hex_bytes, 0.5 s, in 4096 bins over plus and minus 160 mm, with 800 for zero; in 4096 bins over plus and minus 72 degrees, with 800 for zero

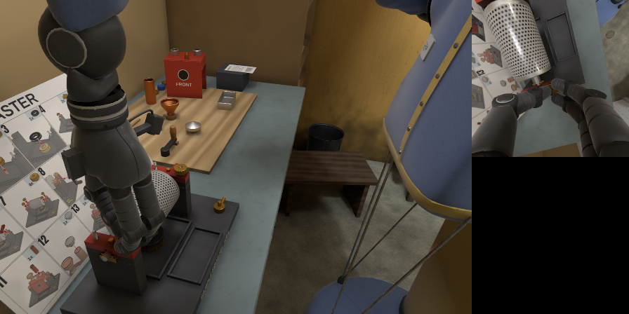R -148 344 330, -1 100 1, 78 1 -62, 0, tips 0 -10 173, 15 11 176, -15 13 177. Camera 1293, 1 55 84, 100 -3 0

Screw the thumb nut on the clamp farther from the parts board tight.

81280B800803800D27FFF800800800800800800800800800
